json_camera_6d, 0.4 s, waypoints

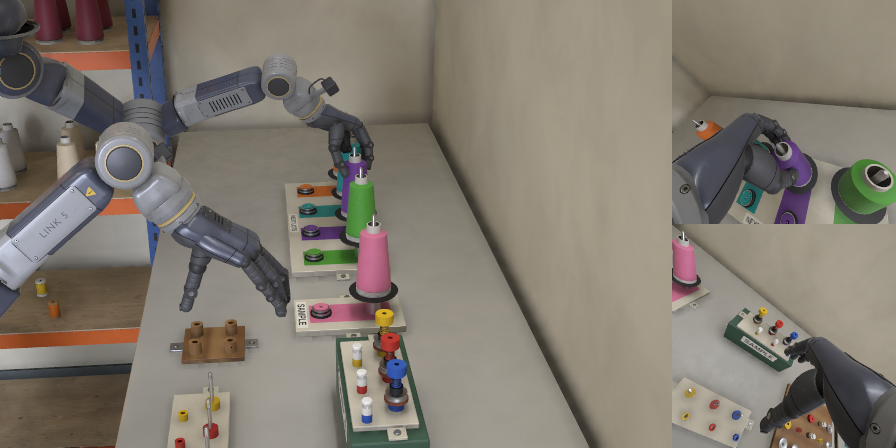R -130 98 1255, 1 91 42, 100 -4 6, 96, tips 15 -12 123, 21 106 124, 4 106 125, -13 107 122, -28 104 102. L 36 -112 1942, 24 95 18, -71 30 -63, 38, tips 15 -20 124, 24 -73 125, 6 -74 125, -10 -42 56, -22 -42 51. Base. Camera 1693, -1 -91 -41
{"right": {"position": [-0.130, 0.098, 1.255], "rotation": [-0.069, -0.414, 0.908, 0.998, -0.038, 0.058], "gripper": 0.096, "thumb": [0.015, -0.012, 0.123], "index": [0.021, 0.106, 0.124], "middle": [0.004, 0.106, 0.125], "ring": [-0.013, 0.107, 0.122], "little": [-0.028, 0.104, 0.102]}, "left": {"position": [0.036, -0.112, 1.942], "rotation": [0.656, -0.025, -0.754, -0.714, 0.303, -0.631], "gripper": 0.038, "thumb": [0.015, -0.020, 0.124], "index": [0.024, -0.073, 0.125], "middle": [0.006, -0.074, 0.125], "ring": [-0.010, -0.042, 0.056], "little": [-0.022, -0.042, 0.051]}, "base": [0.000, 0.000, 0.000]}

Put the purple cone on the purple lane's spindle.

{"right": {"position": [-0.130, 0.098, 1.255], "rotation": [-0.069, -0.415, 0.907, 0.998, -0.038, 0.058], "gripper": 0.096, "thumb": [0.015, -0.012, 0.123], "index": [0.021, 0.106, 0.124], "middle": [0.004, 0.106, 0.125], "ring": [-0.013, 0.107, 0.122], "little": [-0.028, 0.104, 0.102]}, "left": {"position": [0.037, -0.111, 1.942], "rotation": [0.656, -0.027, -0.754, -0.714, 0.302, -0.632], "gripper": 0.047, "thumb": [0.016, -0.016, 0.124], "index": [0.024, -0.077, 0.125], "middle": [0.006, -0.078, 0.125], "ring": [-0.011, -0.042, 0.057], "little": [-0.022, -0.042, 0.051]}, "base": [0.000, 0.000, 0.000]}
